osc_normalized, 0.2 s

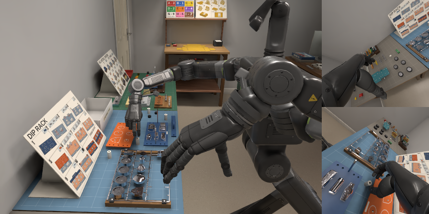R 512 -183 72, 0 0 -100, 1 100 0, 30, tips 15 24 124, 23 69 125, 6 70 125, -10 40 66, -22 39 59. L 305 473 370, 0 0 -100, -100 0 0, 96, tips 15 12 123, 21 -106 124, 4 -106 125, -13 -107 122, -28 -104 102. Base. Camera 365 869 687, 3 -91 -42, -100 -3 0

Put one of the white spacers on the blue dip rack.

[0.006, -0.001, -0.004, 0.000, 0.000, 0.000, 0.37, 0.000, 0.000, 0.000, 0.000, 0.000, 0.000, 0.000, 0.000, 0.000, 0.000, 0.000, 0.000, 0.000, 0.000, 0.000, 0.000, 0.000, 0.000, 0.000, 0.000, 0.000, -1.00, 0.000, 0.000, 0.000, 0.000, 0.000, 0.000, 0.000, 0.000, 0.000, 0.000, 0.000, 0.000, 0.000, 0.000, 0.000, 0.000, 0.000, 0.000]
